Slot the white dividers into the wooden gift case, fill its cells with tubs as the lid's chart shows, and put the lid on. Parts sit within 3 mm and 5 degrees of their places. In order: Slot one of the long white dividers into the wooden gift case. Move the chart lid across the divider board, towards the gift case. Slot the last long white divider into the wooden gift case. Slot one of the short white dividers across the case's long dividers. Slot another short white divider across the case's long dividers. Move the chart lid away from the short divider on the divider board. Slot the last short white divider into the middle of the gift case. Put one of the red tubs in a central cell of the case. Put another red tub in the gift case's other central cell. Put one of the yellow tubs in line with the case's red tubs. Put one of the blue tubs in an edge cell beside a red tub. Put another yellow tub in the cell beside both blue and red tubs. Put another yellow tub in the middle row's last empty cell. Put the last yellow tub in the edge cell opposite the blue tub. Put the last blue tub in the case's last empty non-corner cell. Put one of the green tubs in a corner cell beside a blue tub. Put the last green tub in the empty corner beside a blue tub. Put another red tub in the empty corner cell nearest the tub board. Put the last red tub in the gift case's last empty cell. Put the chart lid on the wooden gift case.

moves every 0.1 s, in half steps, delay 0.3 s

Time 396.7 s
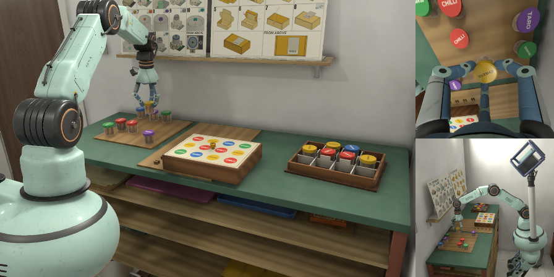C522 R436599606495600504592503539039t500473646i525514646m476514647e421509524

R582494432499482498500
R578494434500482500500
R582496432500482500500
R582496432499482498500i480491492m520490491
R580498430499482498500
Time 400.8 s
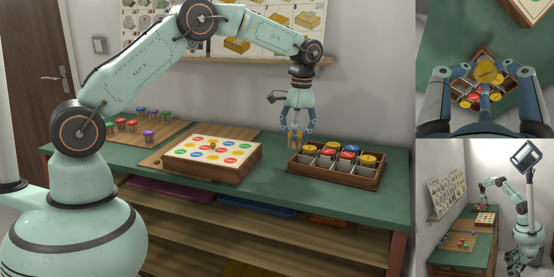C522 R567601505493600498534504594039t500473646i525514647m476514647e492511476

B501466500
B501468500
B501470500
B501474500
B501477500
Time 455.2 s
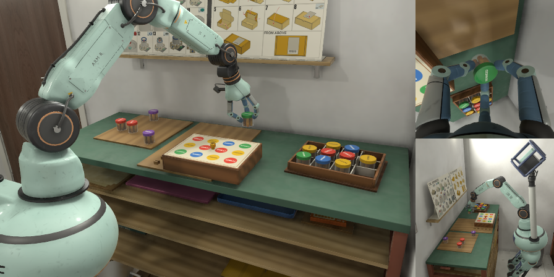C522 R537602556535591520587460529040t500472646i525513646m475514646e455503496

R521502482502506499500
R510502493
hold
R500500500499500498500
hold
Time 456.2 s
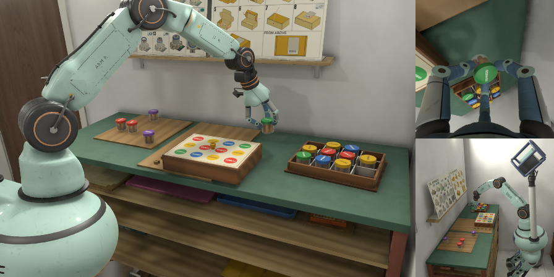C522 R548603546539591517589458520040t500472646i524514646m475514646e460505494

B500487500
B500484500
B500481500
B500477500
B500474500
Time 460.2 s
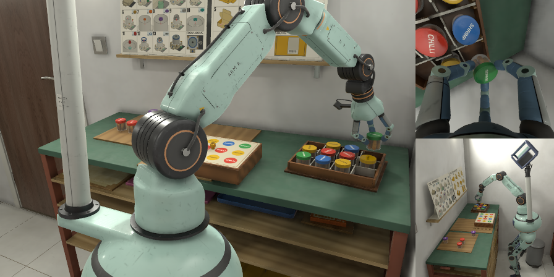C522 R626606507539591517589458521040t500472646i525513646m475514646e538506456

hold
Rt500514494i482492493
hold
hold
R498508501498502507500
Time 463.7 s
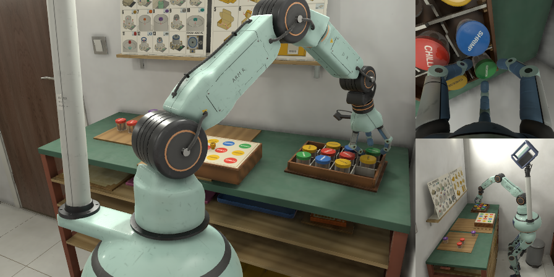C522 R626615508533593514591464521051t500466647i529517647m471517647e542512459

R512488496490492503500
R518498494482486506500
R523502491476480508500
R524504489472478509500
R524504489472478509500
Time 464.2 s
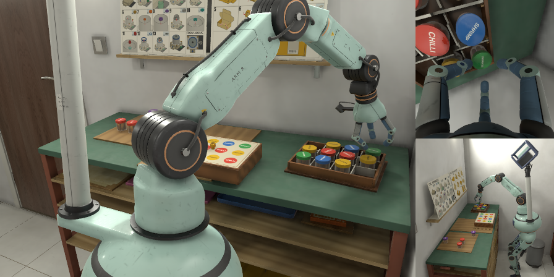C522 R627610507531595510590467527051t500466647i529517647m471517647e541511458

R521504492477478509500
R518504494480482510500
R515510494485488506500
R509516496491492504500
R503516498
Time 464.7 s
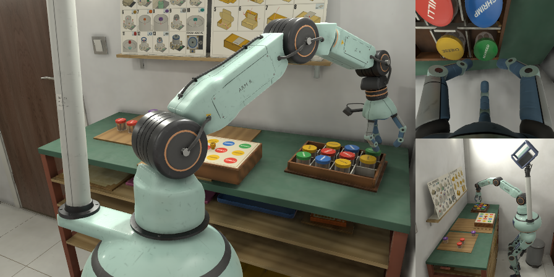C522 R633611504523597493584484551051t500466647i529517647m471517647e548525462

R502516499
R496512498499500498500
R493504498
R490498497
R490500497
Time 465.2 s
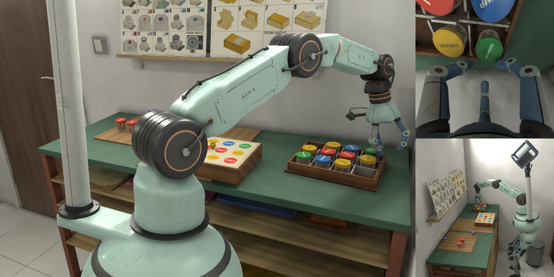C522 R635615503520597488582490556051t500466647i529517647m471517647e552533463

hold
hold
R500496500
R503494500
R503494500
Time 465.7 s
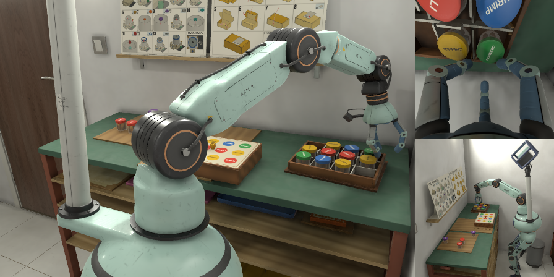C522 R633615502521597487582490556051t500466647i529517647m471517647e550530463

hold
R500498500
hold
hold
hold
R498476501t500498500i502501500m498501500
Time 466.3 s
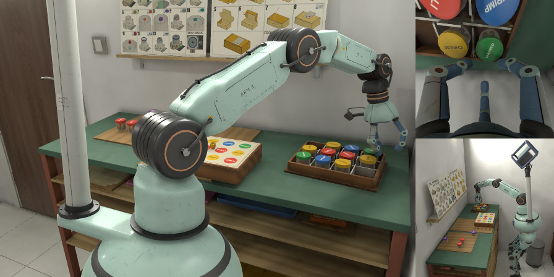C522 R633614502521597487582490556051t500466647i529517647m471517647e550530463

R491452504
R460454517501502502500
R428470533504506502500
R409482542504508502500
R403490544504510505500
R400494544504510505500
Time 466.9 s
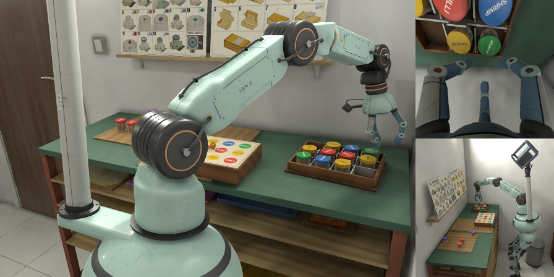C522 R630606504521597488582490556055t500465647i531518647m469518647e547525463

R403496544505508504500
R403494544505508504500
R405494543504510505500
R403496544504510505500
R403496544505508504500
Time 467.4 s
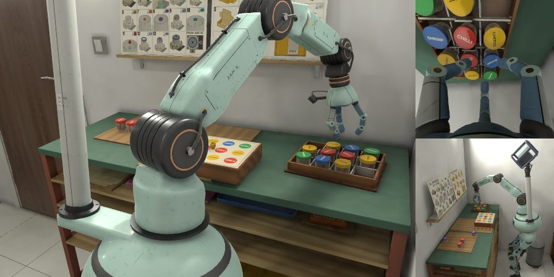C522 R603603516518598490587489548055t500464647i531518647m469518647e533510466

R405494543505508504500
R405496543504510505500
R403498544504510505500
R403498544502508503500
R403496544504508502500
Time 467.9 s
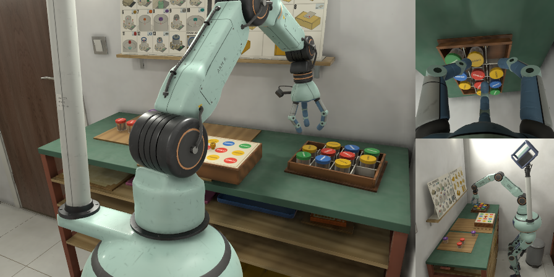C522 R574602529514599493591490540055t500464647i531518647m469518647e519502469

R403498544505510504500
R405498543504510505500
R405500543504508505500
R404500546504508505500
R405500543504508505500
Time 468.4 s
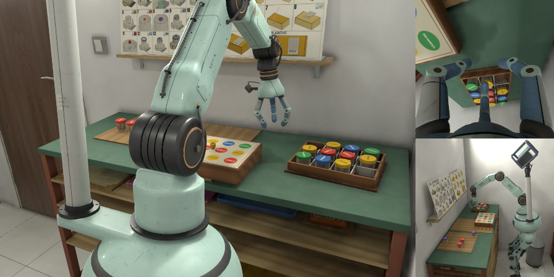C522 R548601541511599496595491531055t500464647i531518647m469518647e508500473

R403502544504508505500
R406502544505510504500
R403504544505510504500
R403504544504508505500
R403502544504508505500
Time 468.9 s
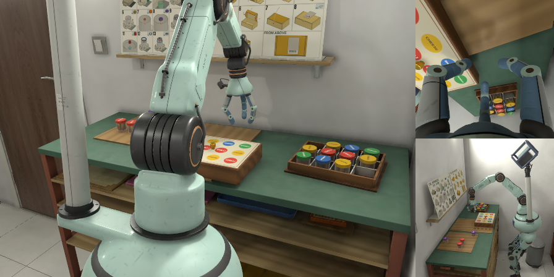C522 R521601553507600498597494523055t500464647i531518647m469518647e498501478

R406504544504510505500
R403504544504510505500
R403506544504508505500
R403506544504508505500
R406506544504510505500
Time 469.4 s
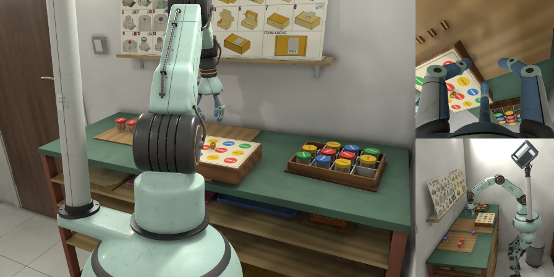C522 R497602563504600501599496515055t500464647i531518647m469518647e490505483

R405506543504510505500
R403506544505508504500
R406506544505508504500
R409506542504508505500
R422504535502508503500
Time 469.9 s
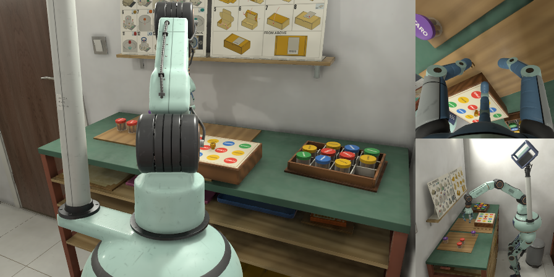C522 R470603575500600503600500506055t500464647i531518647m469518647e478514491

R437504529502506503500
R457502519
R475502513501502502500
R489502506
R497502502
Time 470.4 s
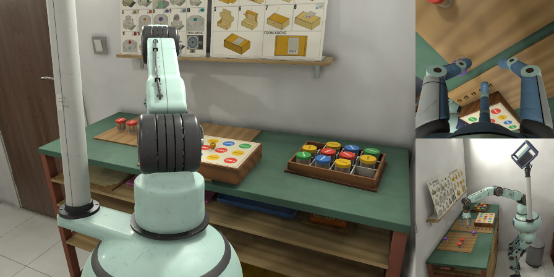C522 R448605586498600505600502499055t500464647i531518647m469518647e467529498

hold
hold
B500502500
B500506500
B500513500
B500520500
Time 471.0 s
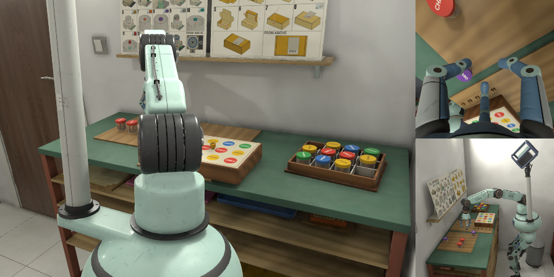C522 R444605587497600506600503498055t500464647i531518647m469518647e465533499

B500526500
B500530500
B500532500
B500534499
B500533499
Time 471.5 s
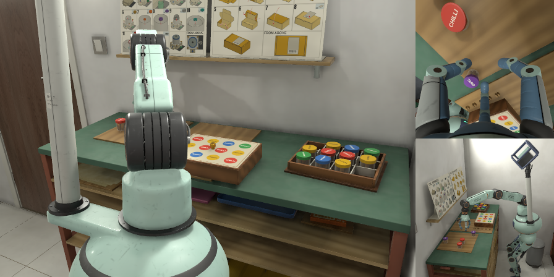C522 R436605591497600506600503498055t500464647i531518647m469518647e458533502

B500531500
B500528500
B500525500
R500500500 B500519500
B500512500
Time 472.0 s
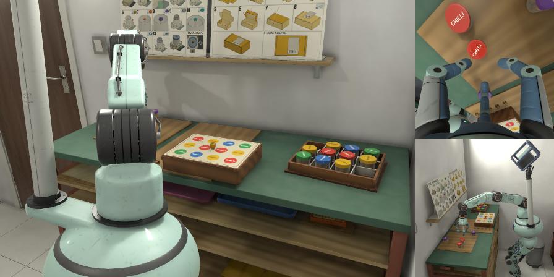C522 R419605600497600506600503498055t500464647i531518647m469518647e439533512

B500506500
hold
hold
hold
hold
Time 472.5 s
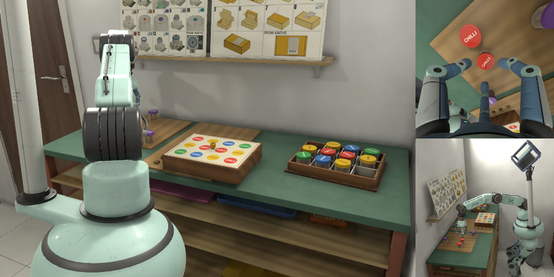C522 R413605603497600506600503498055t500464647i531518647m469518647e434533515

R497514500
R496524501
R496524501
R498516501
R500508500
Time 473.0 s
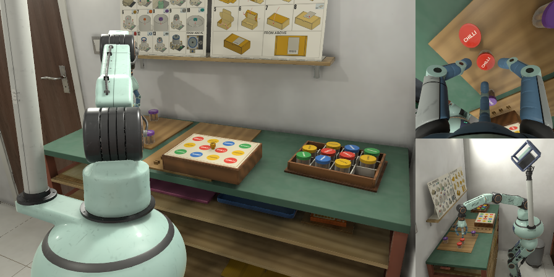C522 R413608603497600506600503498055t500464647i531518647m469518647e434534515

hold
hold
R503514500
R506530501
R506538501
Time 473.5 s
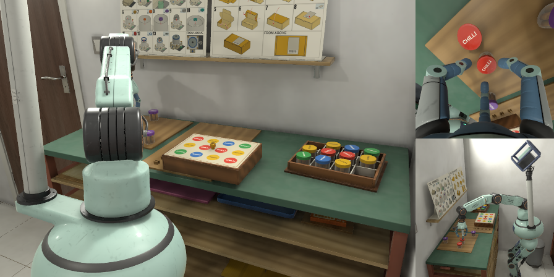C522 R413610603497600506600503498055t500464647i531518647m469518647e433535515

R503534500
R500526500
R500516500
R500506500
R500502500
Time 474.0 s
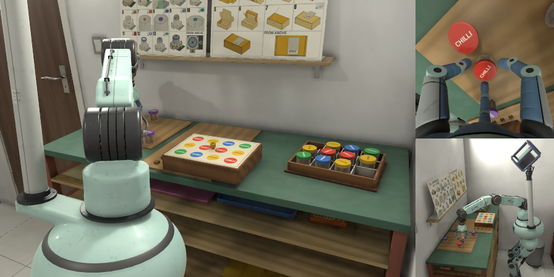C522 R414618603497600506600503498055t500464647i531518647m469518647e434537516

hold
Rt500505500i495497500m505497500
hold
Rt500505500m505497500
Rt500505500i495497500m505497500
Rt500505500i495497500m505497500
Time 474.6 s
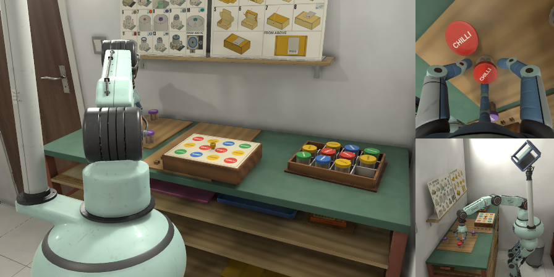C522 R413619603497600506600503498051t500467647i529517647m471517647e434538516

Rt500505500i499500500m501500500
Rt500503499i495497498m506497498
Rt500508497i488493495m513493495
Rt500513494i481489491m519489491
Rt500514494i481489491m519489491
hold
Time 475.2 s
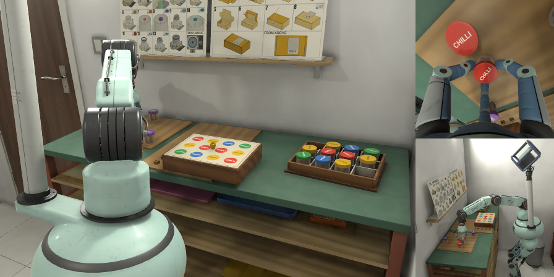C522 R413619603497600506600503498042t500472647i526515647m474515647e434538516

hold
R500474500i481490492
R500448500
R503430498
R514428492
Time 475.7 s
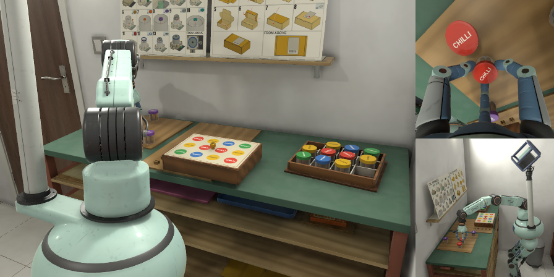C522 R413619603497600506600503498039t500473646i525514646m476514646e434538516

R543442481
R575464470500502500500
R596478461500506500500
R601490458
R601494458498504501500
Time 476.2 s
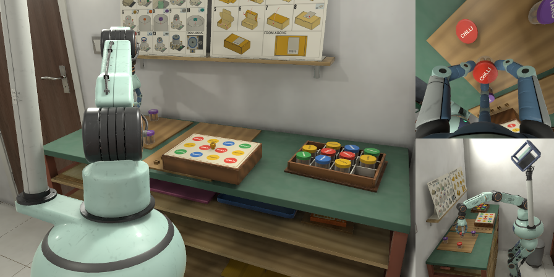C522 R417603601497600506600503498039t500473646i525514646m476514646e436528513

R601494458498504501500
R602494457499504498500
R605494457499506498500
R603494458
R603494458500504500500
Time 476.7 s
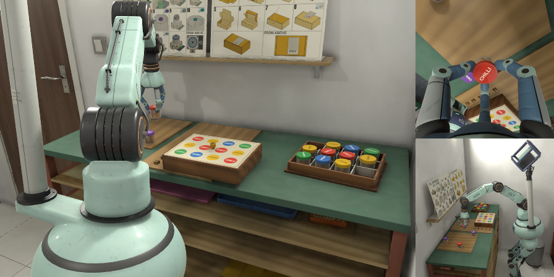C522 R447599589496600506600504493039t500473646i525514646m476514646e453508502

R602496457500504500500
R602496457499506498500
R603496458499506498500
R602498459
R601500458500504500500
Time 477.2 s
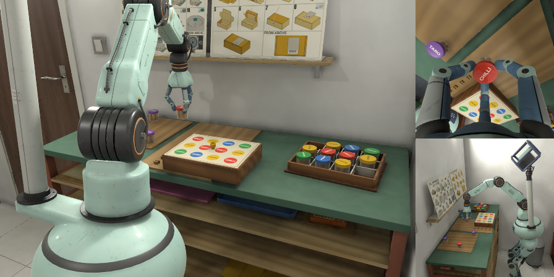C522 R476598578497600507599504489039t500473646i525514646m476514646e465501494

R601498458500506500500
R603498458
R603500458499504498500
R603502458499506498500
R602502459
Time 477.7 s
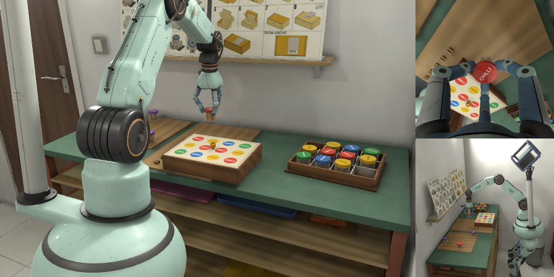C522 R501598568497600507599504485039t500473646i525514646m476514646e474499489

R601504458500504500500
R601504458500504500500
R605504457499504498500
R603506458499506498500
R603506458
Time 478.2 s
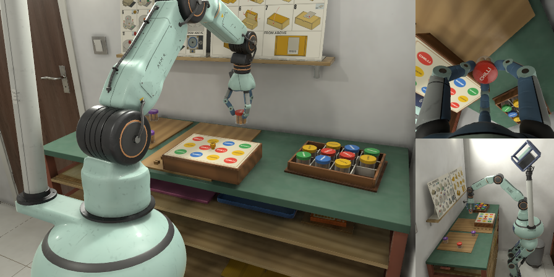C522 R529598556497600507598504481039t500473646i525514646m476514646e486501485

R603506458502504499500
R601506458502504499500
R601506458499506498500
R602506459
R600508461500504500500
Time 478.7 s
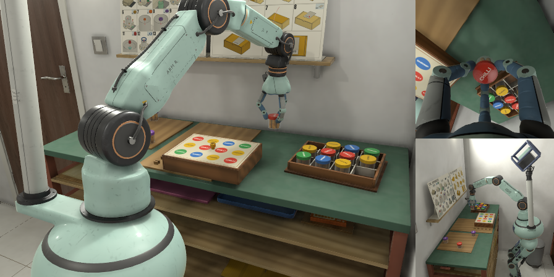C522 R558600545498600507597504477039t500473646i525514646m476514646e500509482

R582514467502504499500
R561520475
R532524486499502498500
R510522497
R501514502
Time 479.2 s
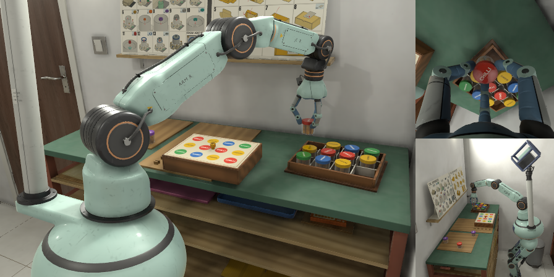C522 R584602534498600507596504473039t500473646i525514646m476514646e516525479

hold
hold
hold
R499522498
R496542495
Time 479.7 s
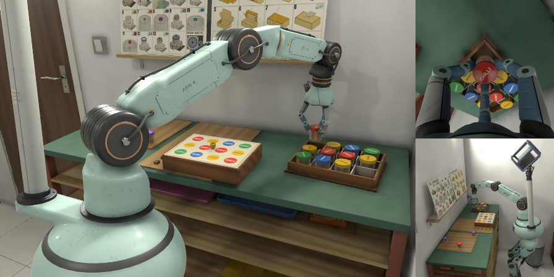C522 R588606532498600506596503472039t500473646i525514646m476514646e519530479

R498550497
R499544498
R500536500
R500522500t500510496i485493494m514493494
R500510500t500503499i495497499m505498499
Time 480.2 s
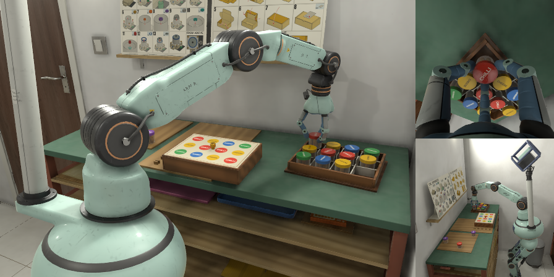C522 R588615532498600506596503472039t500473646i525514646m476514646e519531479

Rt500499500i501500500m499500500
Rt500497500i503502500m497501500
Rt500496500i504502500m496502500
hold
Rt500497500
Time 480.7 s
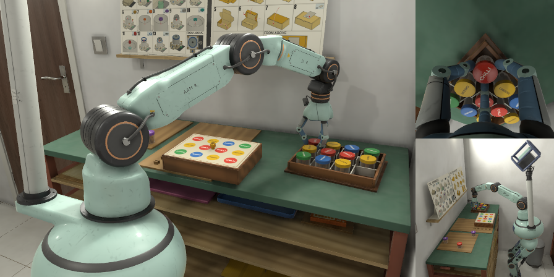C522 R588619532498600506596503472043t500471646i526515647m475515647e520533480

hold
Rm499501500
Rt500499500
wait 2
R500476500t500498500i502502500m498501500
R497450502
R476432511500498500500
R450434520500494500500
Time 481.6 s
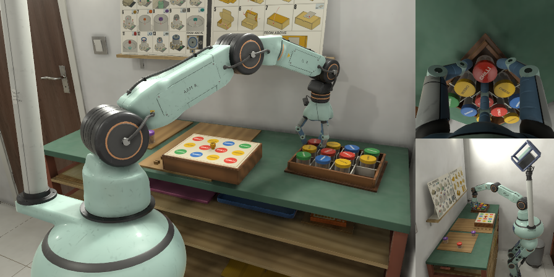C522 R588619532499600506596503472051t500466646i529516647m471517647e520533480

R425454530502490499500
R409480538502488499500
R404494541499488498500
R402494543499488498500
R404494541502488499500
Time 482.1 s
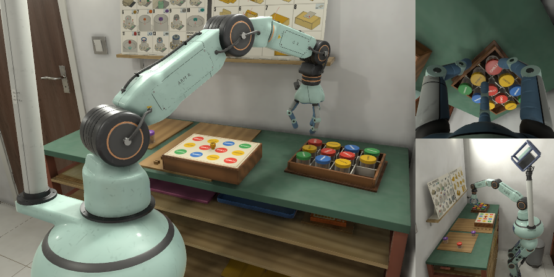C522 R578604536499600507597503476056t500464646i531518647m469518647e512520480

R401494541502488499500
R401494541502488499500
R402496543499486498500
R402496543499486498500
R402496543502488499500
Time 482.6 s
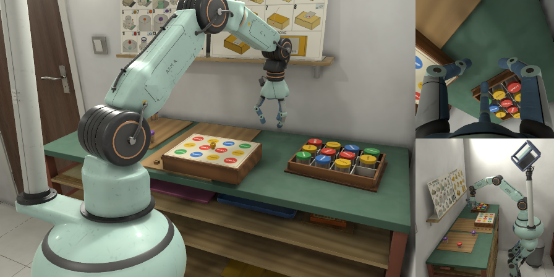C522 R552603547500600508599501487056t500464646i531518647m469518647e497507483

R401496541502488499500
R401496541502486499500
R401498541500486500500
R404498541499488498500
R402500543500488497500
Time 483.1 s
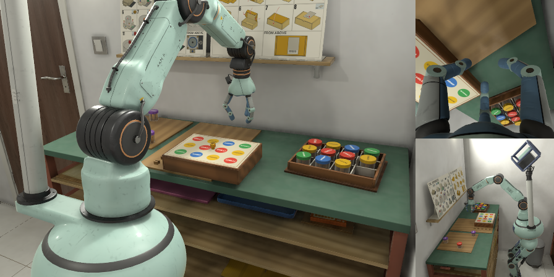C522 R525601558502600508600498499056t500464646i531518647m469518647e483501486

R404500541502488499500
R404500541500488500500
R402500543499486498500
R404502541500488497500
R402504543502488499500
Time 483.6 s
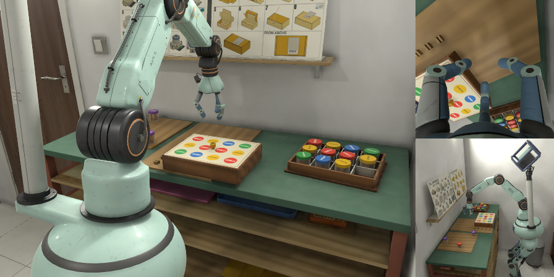C522 R498601569503600509599496511056t500464646i531518647m469518647e472499490

R401504541502486499500
R402504543502486499500
R402504543500488497500
R402506543500488497500
R401506541500488497500
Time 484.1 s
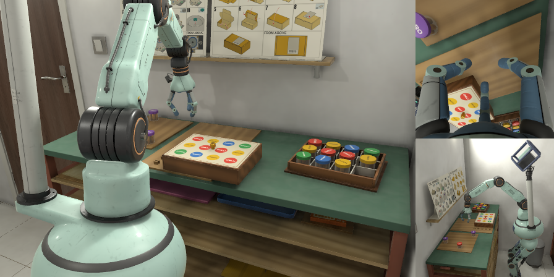C522 R471602581504600509597494524056t500464646i531518647m469518647e461502496

R402506543500486500500
R402506543500486500500
R402506543502488499500
R404506541500488497500
R409506538500488497500
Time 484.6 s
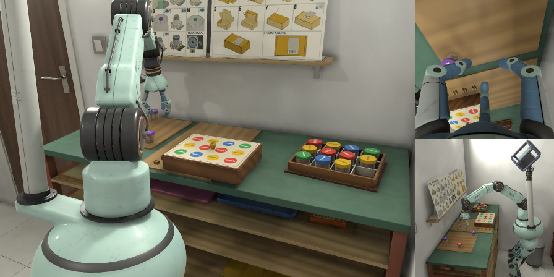C522 R444603592505599509593492535056t500464646i531518647m469518647e448511504

R421506534502490499500
R434504529502492499500
R457502519500494500500
R476502511500496500500
R489502506
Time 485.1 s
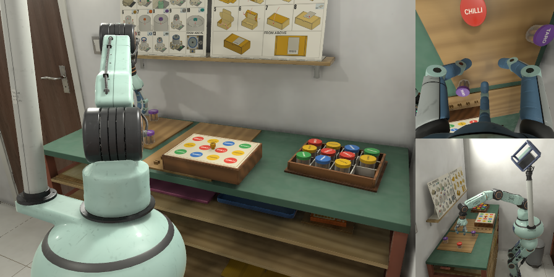C522 R419604602506599510589490545056t500464646i531518647m469518647e435527512

hold
hold
hold
hold
hold
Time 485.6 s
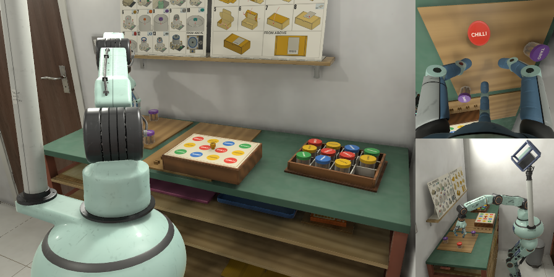C522 R413605605506599510587489548056t500464646i531518647m469518647e430536515

B500505500
B500513500
B500521500
B500526500
B500527500
R500500500 B500523500
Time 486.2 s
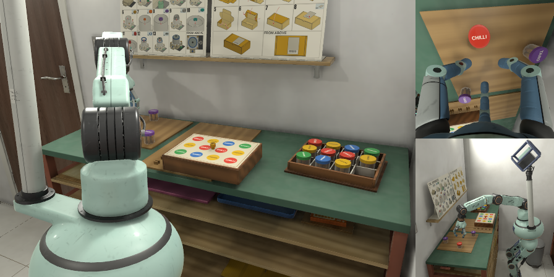C522 R410605607506599510587490548056t500464646i531518647m469518647e428536516

B499516500
B499507500
hold
hold
hold
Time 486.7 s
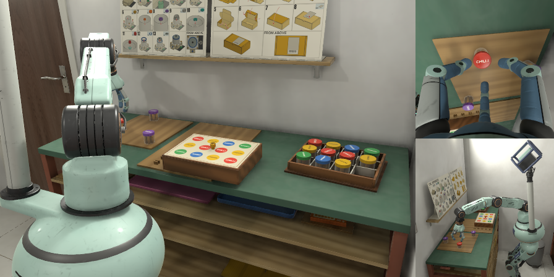C522 R399605612507599510587489548056t500464646i531518647m469518647e417536521

hold
hold
hold
R500512500
R501524502
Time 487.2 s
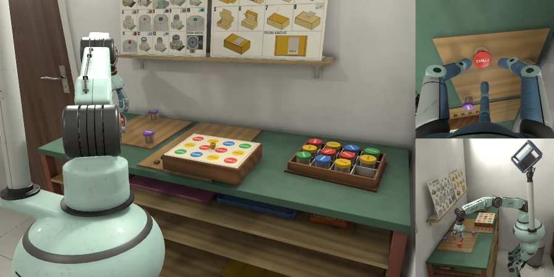C522 R399605612506599510587489548056t500464646i531518647m469518647e417536521

R501524502
R500514500
R500506500
R500502500
R500502500
